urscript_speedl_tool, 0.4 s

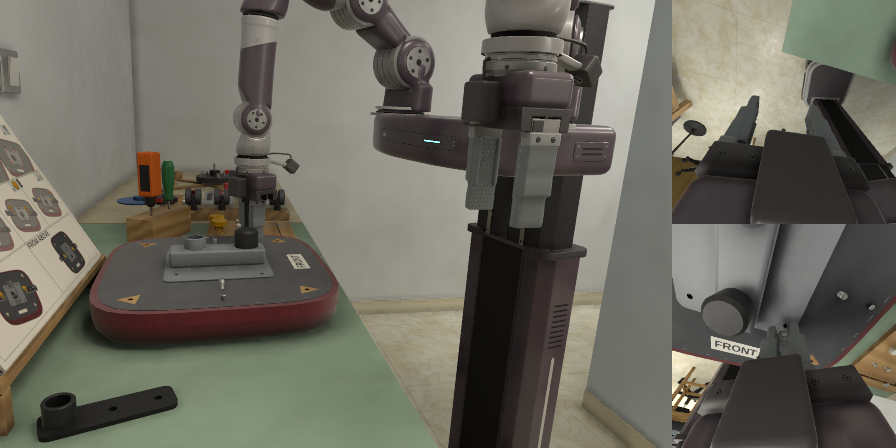R -156 255 966, 0 100 -1, -72 0 70, 18. L 165 87 477, 0 100 1, -27 -1 96, 68. Base. Camera 1156, 1 23 97, 100 -4 0

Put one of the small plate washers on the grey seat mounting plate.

speedl(in_tool([0.000, -0.001, 0.045, 0.00, 0.00, 0.00]), a=5) # right
rq_move(209) # right
speedl(in_tool([0.000, 0.000, 0.000, 0.00, 0.00, 0.00]), a=5) # left
rq_move(71) # left
set_base([0.000, 0.000, 0.000])
